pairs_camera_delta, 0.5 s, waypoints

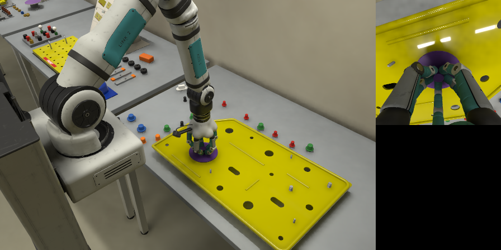R 56 89 1243, 6 77 64, 45 -59 67, 19, tips 0 -16 145, 15 -5 145, 10 14 145, -11 15 146, -17 -5 145. Base. Camera 885, -6 -77 -64

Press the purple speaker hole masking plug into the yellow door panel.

position x=-1 y=+13 z=+9 grip=-15 thumb thumb_x=+0 thumb_y=+14 thumb_z=-9 index index_x=-21 index_y=+7 index_z=-13 middle middle_x=-13 middle_y=-18 middle_z=-13 ring ring_x=+14 ring_y=-18 ring_z=-13 little little_x=+19 little_y=+6 little_z=-12
